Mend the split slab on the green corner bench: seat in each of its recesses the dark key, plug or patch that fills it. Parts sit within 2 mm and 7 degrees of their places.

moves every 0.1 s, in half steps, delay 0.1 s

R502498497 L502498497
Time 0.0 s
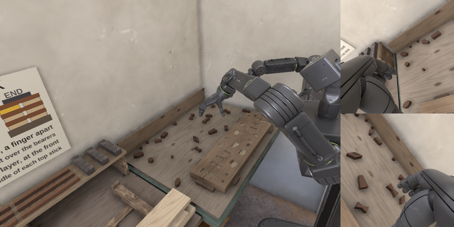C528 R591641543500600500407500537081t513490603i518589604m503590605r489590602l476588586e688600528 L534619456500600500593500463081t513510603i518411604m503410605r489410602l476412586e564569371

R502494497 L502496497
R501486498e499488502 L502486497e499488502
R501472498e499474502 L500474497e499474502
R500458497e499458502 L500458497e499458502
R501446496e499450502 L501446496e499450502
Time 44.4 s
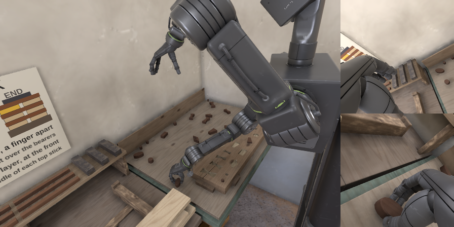C528 R485700436501600500404500530023t512520605i520556606m505555605r492534556l482533550e574637460 L488557440500600500591500458081t513510603i518411604m503410605r489410602l476412586e514508353

R533428526500510500500t501518495i499491498m500494498
R560426550500516500500t501516496m499494498r500500497l501500498e555504557
R585442570500522500500i499491497m499493497l501500498e576504566
R602460585500524500500r500500498
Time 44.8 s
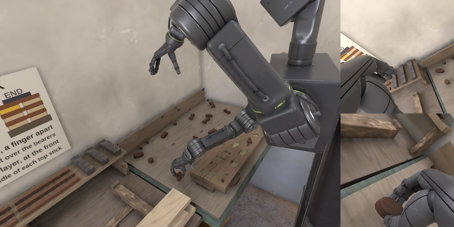C528 R487692438500600500406500533020t512523604i520555606m506556605r492534554l482533548e579638466 L488558440500600500591500458081t513510603i518411604m503410605r489410602l476412586e514508353

R607478591500526497500r500500498l500500498
R609488592500526497500
R609496592501526498500m500494498r500500498l500500498
R609500592501526498500
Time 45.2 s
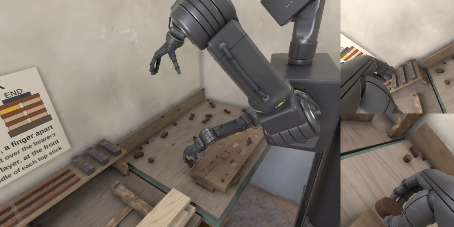C528 R506685454500600499412500547020t512522605i520555605m505555604r492534551l482533546e595638476 L488557440500600500591500458081t513510603i518411604m503410605r489410602l476412586e513507353

R610500593501526498500r500500498l500501498e601468555
R610500593501526498500e598460555
R610500591501526498500e595452553
R609502592501528498500r500501499l500501499e591446548
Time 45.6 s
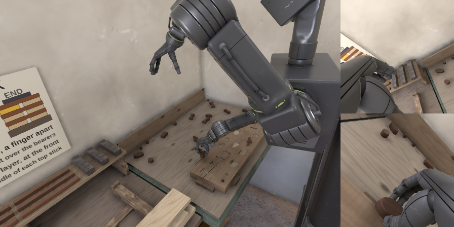C528 R524685470500600499420500560020t512522605i520555605m505555605r492533549l482534544e613633485 L488557440500600500591500458081t513510603i518411604m503410605r489410602l476412586e513508354

R607504591500528500500
R605504590500526500500
R595508580501522498500
R578512563501518498500t503516496r500501499
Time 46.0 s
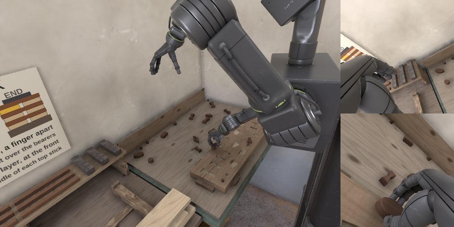C528 R540685484500600499429500571020t512522605i520555605m505555605r492534548l482535543e629623493 L488557440500600500591500458081t513510603i518411604m503410605r489410602l476412586e513508354

R553512543501514498500
R529508521
hold
hold
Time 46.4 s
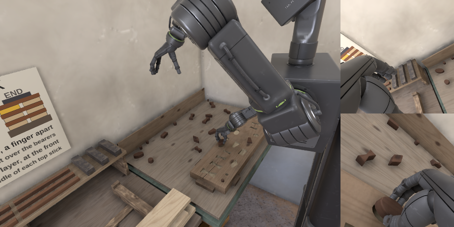C528 R553687495500600499437501578020t513522605i520555605m505555605r492535547l482535543e636616496 L488557440500600500591500458081t513510603i518411604m503410605r489410602l476412586e513508354

hold
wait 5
R501498496
hold
Rt501515495r499501500
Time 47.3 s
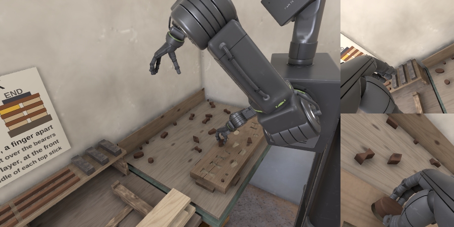C528 R553688495500600499437501578020t513522605i520555605m505555605r492535547l482535543e636616496 L488558440500600500591500458081t513510603i518411604m503410605r489410602l476412586e513508354

hold
R501498498
hold
R500504497
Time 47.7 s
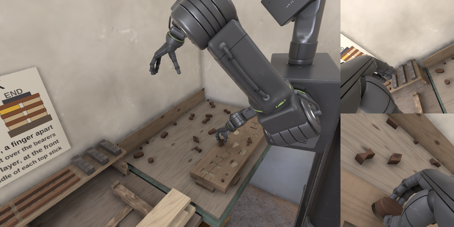C528 R553688495500600499437501578020t513522604i520555605m505555605r491536547l482535543e636616496 L488558440500600500591500458081t513510603i518411604m503410605r489410602l476412586e513508354

R500510497500498500500
R500512497
R501512498
R503512500
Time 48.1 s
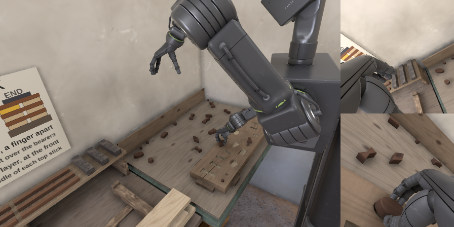C528 R553689495501600499437501577020t513522604i520555605m505555605r491536547l482535543e636617496 L488558440500600500591500458081t513510603i518411604m503410605r489410602l476412586e513508354

R501512498
R501508498
hold
hold
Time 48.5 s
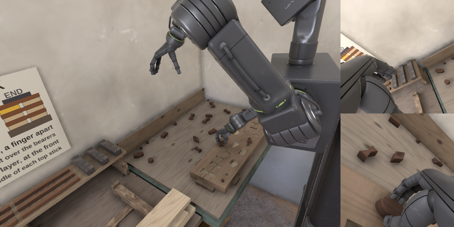C528 R553691495500600499437501577020t512522604i520555605m505555605r491536547l482535543e636618495 L489557440500600500591500458081t513510603i518411604m503410605r489410602l476412586e513507354

hold
R501500498t501508498i499496499m500497499
R501498498t500501500i500501500m500500501
Rt500499500m500501500
R501496498t500499500i500502500m500502500
R501490498t500498500i500502500m500502499
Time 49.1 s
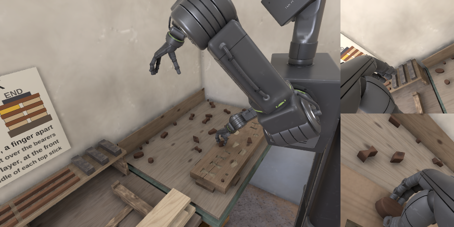C528 R553691495500600499437501577022t512521604i520556605m505556605r491536547l482535543e636618495 L488558440500600500591500458081t513510603i518411604m503410605r489410602l476412586e513508354

R501484498t500498500i500503500m500503500
R500472500t500492500i500509500m500509500r500500501l500500501e498484516
R498466503502500501500t500489500i500512500m500512501r500498505l500498505
R483472524508500506500i500511500r500499504l500499504
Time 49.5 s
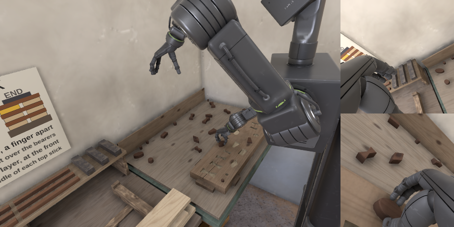C528 R553689495500600499437501577029t512518604i520560605m505560605r491536547l482535543e636617496 L488558440500600500591500458081t513510603i518411604m503410605r489410602l476412586e513508354

R468486541512500511500m500506500l500499502
R469496540510500510500r500499503l501499502
Rl501499503
R494498505503500502500r500499503l501499502
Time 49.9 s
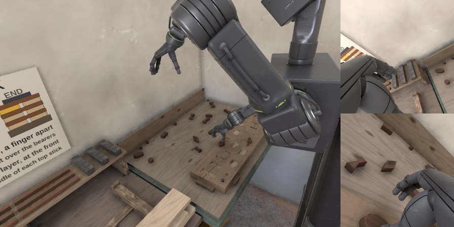C528 R549685500496600504437495577049t512509604i520570605m505570605r491535552l481533547e635616498 L488558440500600500591500458081t513510603i518411604m503410605r489410602l476412586e513508354

R501498498l500500502
Rr500500502
hold
R501502498
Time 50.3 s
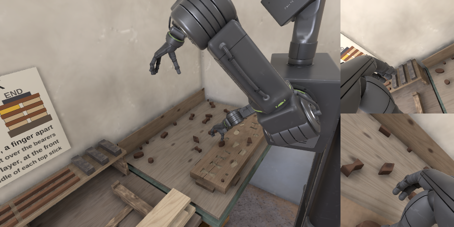C528 R548685501495600505437493577050t512508604i520571605m505570605r491533555l482532550e635616498 L488558440500600500591500458081t513510603i518411604m503410605r489410602l476412586e513508354

R500506497
R501514496
R502520497
R504526498
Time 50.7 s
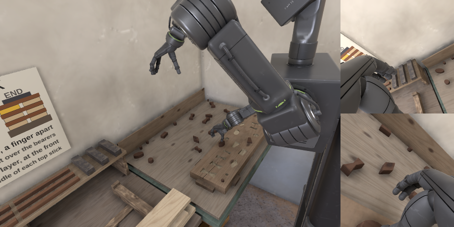C528 R548686501495600505437493577050t512508604i520571605m505570605r491533556l482533550e634617497 L488558440500600500591500458081t513510603i518411604m503410605r489410602l476412586e513508354

R504532498t501500500
R504532498t502498501
R504528498
hold
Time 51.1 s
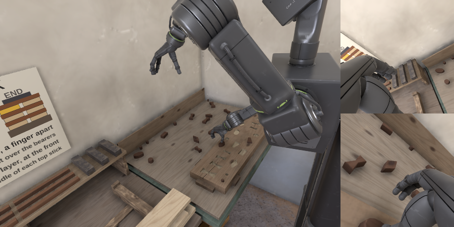C528 R548688501496600505437494577047t511510603i520571605m505570605r491533556l482533550e634618496 L489557439500600500591500458081t513510603i518411604m503410605r489410602l476412586e513508354

Rt503496501
hold
Rt503496501
R504520505
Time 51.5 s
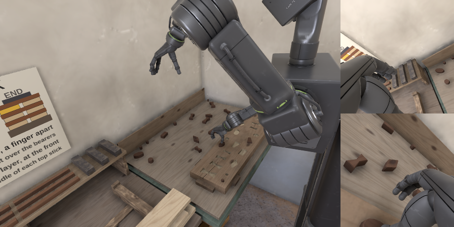C528 R548689501496600504437494577048t512509604i520571605m505570605r491533556l482533550e634618496 L489558439500600500591500458081t513510603i518411604m503410605r489410602l476412586e513508354

R502520528503504500500t503496501
R501520557503506500500t503496501
R500520589501508498500t502498501e486486520
R500520610500510500500t497505501e484480526
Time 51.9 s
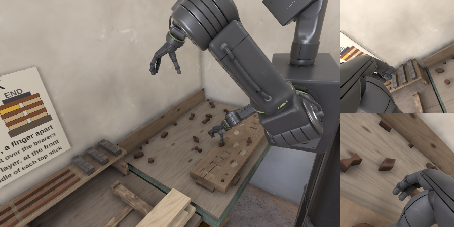C528 R548689504497600503438496578057t518501604i520571605m505570605r491533556l482533550e633617497 L489557439500600500591500458081t513510603i518411604m503410605r489410602l476412586e513508354

R499518625500510500500t493513502
R497512625500510500500t493512500
R499502615500510500500t497505499
R500500603498510499500t498502499
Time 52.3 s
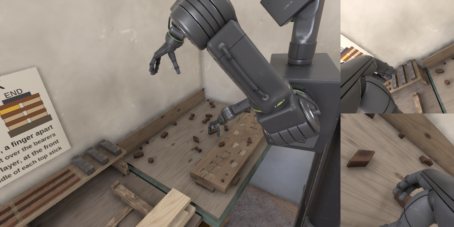C528 R548693527499600501443499582050t514507605i520571605m505570605r491533556l482533550e630614502 L488558441500600499591500458081t513510603i518411604m503410605r489410602l476412586e513508354

R498504582498508499500
R497506562498506499500
R498508538500504500500
hold
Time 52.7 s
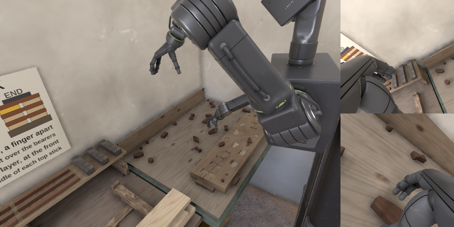C528 R548694540500600499447500585050t513508604i520571605m505570605r491533556l482533550e625613505 L488557440500600500591500458081t513510603i518411604m503410605r489410602l476412586e513508353

hold
hold
R502496497
hold
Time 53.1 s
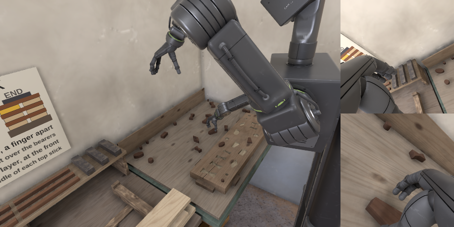C528 R547694542500600500447500585050t513508604i520571605m505570605r491533556l482533550e624613505 L488557440500600500591500458081t513510603i518411604m503410605r489410602l476412586e513508353

hold
R501518498t500503500i500497500m500497500
R500532500t500505500i500495500m500495500
R500536497t500505500i500495500
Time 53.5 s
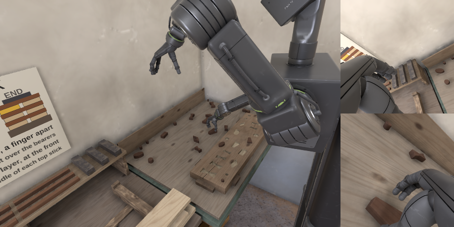C528 R548696542500600500447500585047t513509604i520569605m505569605r491533556l482533550e624614504 L488557440500600500591500458081t513510603i518411604m503410605r489410602l476412586e513508353

R500524497t500505500i500495500m500495500
Rt500504500i500495500m500495500
Rt500504500i500495500m500495500
Rt500504500i500495500m500495500
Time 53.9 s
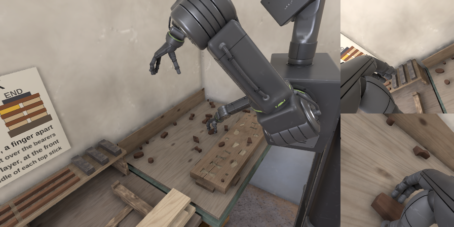C528 R547700542500600500447500585036t513515604i520563605m505563605r491533556l482533550e622617502 L488558440500600500591500458081t513510603i518411604m503410605r489410602l476412586e513508353

Rt500504500i500495500m500495500
Rt500504500i500495500m500496500
Rt500504500i500495500m500495500
Rt500504500i500495500m500495500
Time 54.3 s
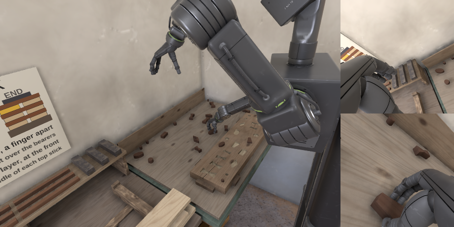C528 R547700542500600500447500585026t513519604i520557605m505558605r491533556l482533550e622617502 L488557440500600500591500458081t513510603i518411604m503410605r489410602l476412586e513508353

Rt499499500i500495500m500501500
Rt500503500i499499500m500499500
Rt500509498i499498499m500496498r500500499l501500499
R503480492t501516496i499496498m500493497r500500497l501500498
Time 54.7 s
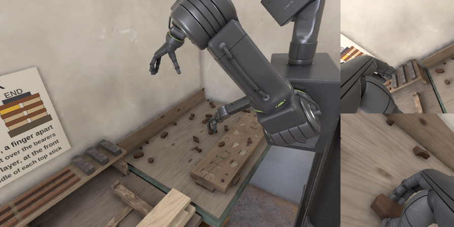C528 R547700542500600500447500585025t513518605i520554606m505557605r491533556l482533550e622617502 L488558440500600500591500458081t513510603i518411604m503410605r489410602l476412586e513508353

R509448484500498500500t501517496i499493498m500492497
R521426461500494500500i499492498l501500498e546442528
R538424429500490500500r500500498l501500498e561430529
R552440400500488500500r500500498e565430519
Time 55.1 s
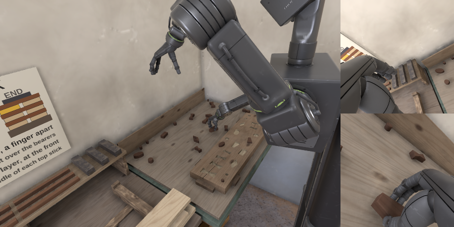C528 R549692539500600500446500584022t513521604i520555605m505556605r491533553l483533548e626612505 L488558440500600500591500458081t513510603i518411604m503410605r489410602l476412586e513508353

R562460379500486500500r500500498l500500498
R565476372499484502500
R566490370497484500500r500500498l500500498
R567498371497484500500
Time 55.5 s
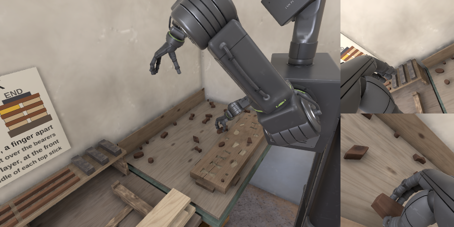C528 R559685520499600501439499579022t513521604i520554605m505556605r492533551l482533546e637602507 L488557440500600500591500458081t513510603i518411604m503410605r489410602l476412586e513507353

R566504373497484500500
R561508384497486500500r500501498l500501499
R549512404499488502500e527506480
R533512433
